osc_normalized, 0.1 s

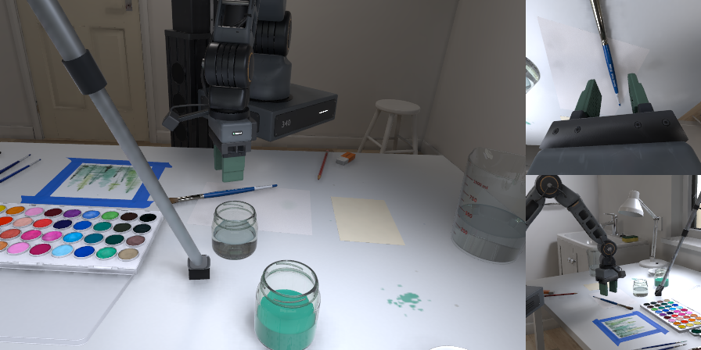R 288 -352 56, 0 0 -100, -89 45 0, 44. Camera 759 -800 358, -59 68 -43, 74 67 5

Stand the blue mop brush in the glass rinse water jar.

[0.001, 0.001, -0.009, 0.000, 0.000, 0.000, 0.49]
